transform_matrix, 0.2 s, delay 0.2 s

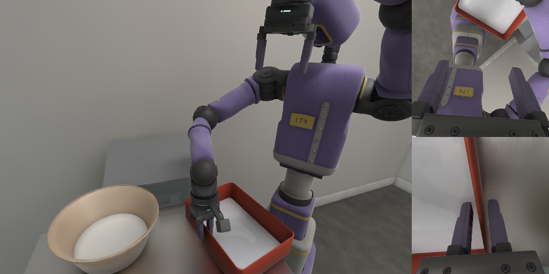R 395 -151 47, 5 11 -99, 92 -39 0, 17. L 324 -53 471, 0 0 -100, 0 -100 0, 68. Camera 724 60 486, -76 -52 -39, -57 82 4
right matrix: 0.387 0.921 0.048 0.395 0.914 -0.390 0.109 -0.151 0.119 0.002 -0.993 0.047; gripper: 0.017
left matrix: 1.000 0.002 -0.002 0.324 0.002 -1.000 0.003 -0.053 -0.002 -0.003 -1.000 0.471; gripper: 0.068

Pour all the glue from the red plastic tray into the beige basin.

right matrix: 0.387 0.921 0.050 0.395 0.914 -0.390 0.108 -0.151 0.119 0.004 -0.993 0.039
left matrix: 1.000 0.002 -0.001 0.324 0.002 -1.000 0.001 -0.053 -0.001 -0.001 -1.000 0.471
